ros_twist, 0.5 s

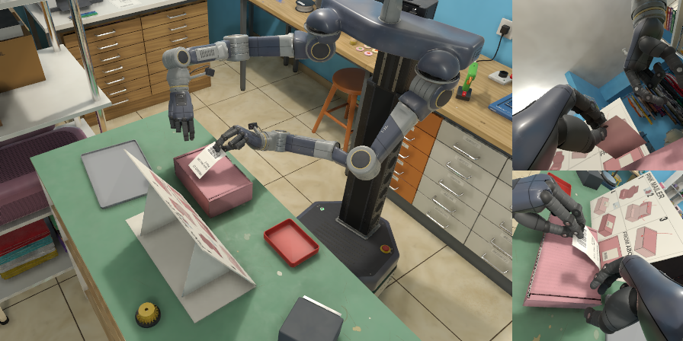R 596 -336 149, 0 0 -100, 60 80 0, 28, tips 15 25 124, 24 69 125, 6 68 125, -10 40 66, -22 39 60. L 584 -207 150, 94 -23 -26, -26 6 -96, 0, tips 15 -41 124, 23 -51 125, 7 -51 125, -10 -42 56, -22 -42 51. Base. Camera 1341 625 1068, -56 -49 -67, -68 73 3

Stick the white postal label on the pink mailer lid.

right_twist: {linear: {x: 0.038, y: 0.101, z: -0.024}, angular: {x: -0.01, y: 0.00, z: 0.10}}
right_gripper: {position: 0.028}
right_thumb: {thumb_x: 0.000, thumb_y: 0.000, thumb_z: 0.000}
right_index: {index_x: 0.000, index_y: 0.000, index_z: 0.000}
right_middle: {middle_x: 0.000, middle_y: 0.000, middle_z: 0.000}
right_ring: {ring_x: 0.000, ring_y: 0.000, ring_z: 0.000}
right_little: {little_x: 0.000, little_y: 0.000, little_z: 0.000}
left_twist: {linear: {x: -0.006, y: 0.000, z: -0.061}, angular: {x: 0.04, y: 0.14, z: 0.03}}
left_gripper: {position: 0.000}
left_thumb: {thumb_x: 0.000, thumb_y: 0.000, thumb_z: 0.000}
left_index: {index_x: 0.000, index_y: 0.000, index_z: 0.000}
left_middle: {middle_x: 0.000, middle_y: 0.000, middle_z: 0.000}
left_ring: {ring_x: 0.000, ring_y: 0.000, ring_z: 0.000}
left_little: {little_x: 0.000, little_y: 0.000, little_z: 0.000}
cmd_vel: {linear: {x: 0.000, y: 0.000}, angular: {z: 0.000}}
